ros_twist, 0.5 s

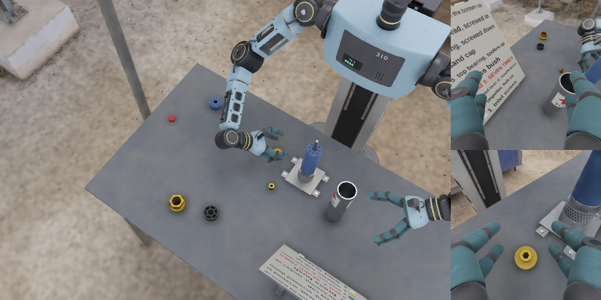R 355 -131 69, -61 62 -50, 71 70 0, 66, tips 19 -41 131, 19 41 131, -19 41 131, -19 -41 131. L 502 262 302, 50 -71 -50, -82 -57 0, 112, tips 19 66 131, 19 -66 131, -19 -66 131, -19 66 131. Base. Camera 1036 175 1477, -35 -29 -89, -59 81 -3

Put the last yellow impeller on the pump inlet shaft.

right_twist: {linear: {x: 0.000, y: -0.001, z: -0.061}, angular: {x: 0.00, y: -0.02, z: 0.00}}
right_gripper: {position: 0.024}
right_thumb: {thumb_x: 0.000, thumb_y: 0.046, thumb_z: 0.000}
right_index: {index_x: 0.000, index_y: -0.044, index_z: 0.000}
right_middle: {middle_x: 0.000, middle_y: -0.045, middle_z: 0.000}
right_ring: {ring_x: 0.000, ring_y: 0.044, ring_z: 0.000}
left_twist: {linear: {x: 0.000, y: 0.000, z: 0.000}, angular: {x: 0.00, y: 0.00, z: 0.00}}
left_gripper: {position: 0.112}
left_thumb: {thumb_x: 0.000, thumb_y: 0.000, thumb_z: 0.000}
left_index: {index_x: 0.000, index_y: 0.000, index_z: 0.000}
left_middle: {middle_x: 0.000, middle_y: 0.000, middle_z: 0.000}
left_ring: {ring_x: 0.000, ring_y: 0.000, ring_z: 0.000}
cmd_vel: {linear: {x: 0.000, y: 0.000}, angular: {z: 0.000}}
